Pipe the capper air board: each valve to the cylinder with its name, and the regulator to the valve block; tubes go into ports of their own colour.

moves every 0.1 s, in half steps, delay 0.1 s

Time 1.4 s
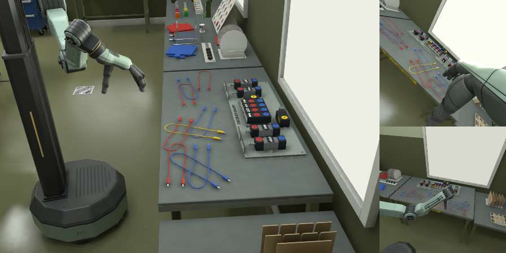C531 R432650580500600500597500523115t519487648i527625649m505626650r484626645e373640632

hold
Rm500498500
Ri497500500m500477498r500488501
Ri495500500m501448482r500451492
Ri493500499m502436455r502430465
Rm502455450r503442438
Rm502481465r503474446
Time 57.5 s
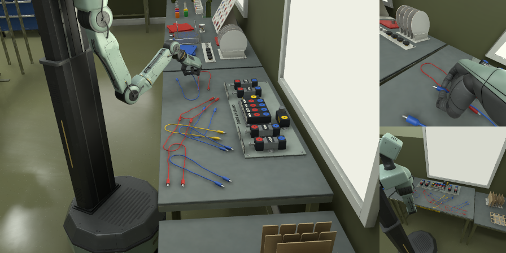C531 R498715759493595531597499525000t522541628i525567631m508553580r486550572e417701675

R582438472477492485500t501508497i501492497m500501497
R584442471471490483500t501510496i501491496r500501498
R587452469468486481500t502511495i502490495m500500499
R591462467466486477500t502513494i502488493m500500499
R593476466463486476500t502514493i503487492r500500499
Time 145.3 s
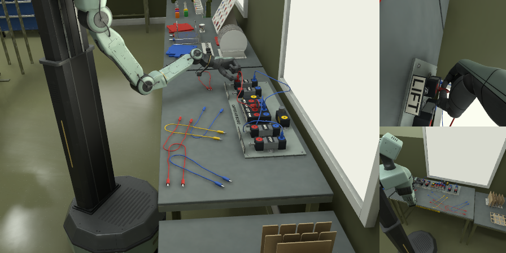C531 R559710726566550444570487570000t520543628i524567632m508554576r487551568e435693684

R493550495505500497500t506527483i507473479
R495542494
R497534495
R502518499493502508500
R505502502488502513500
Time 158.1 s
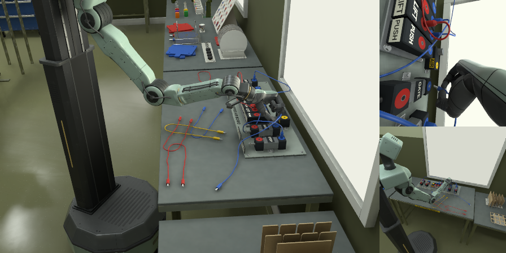C531 R590704603557564449571492570000t523542629i525566631m508555575r487552567e458683635

R496524505484502486500
R497516504t502506497
R499508503499500498500
R497506504
R496506506t501507497
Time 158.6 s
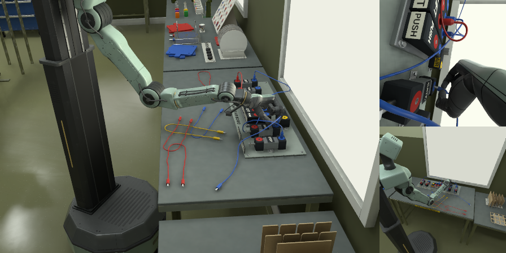C531 R589707603562554443571492570000t523541629i525566632m508555575r487552567e453687638

R496504509t502508496i502493495
R494506510t502510496i502491495
R495506512t502511495i502490494
hold
Rt503512494i502489493
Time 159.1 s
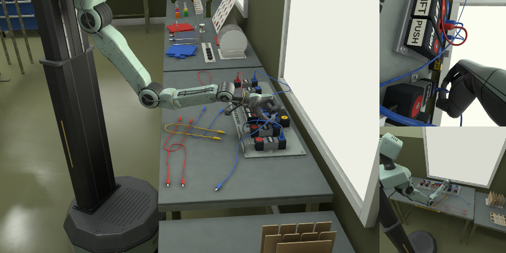C531 R588708605562554443571492570000t523541629i525566632m508555575r487552567e451688639

hold
R499504503
hold
R499504503
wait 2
Rt503519490i503482489m500499502r500499502
Rt504527483i505475481
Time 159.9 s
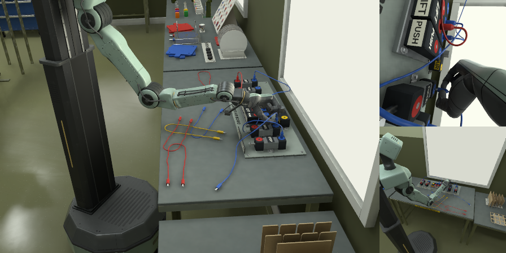C531 R588708605562554443571492570000t523541629i525566632m508555575r487552567e451688639

R497508499503500501500t505528482i506474480m500499501r500500501
R497514499504500498500t505530481i506473479
R496526502505500497500m500500499
R495536503507500496500r500500499
R495544503507500496500
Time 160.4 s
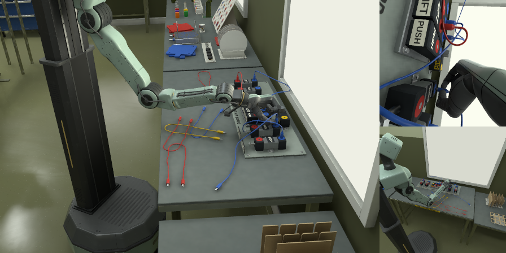C531 R588709605563554444571490570000t522542629i524566632m508554576r487552568e450688639

R495552503506500499500t505528482i507472478
R496548502
R499536503
R502516504497498508500
R504500503494498510500
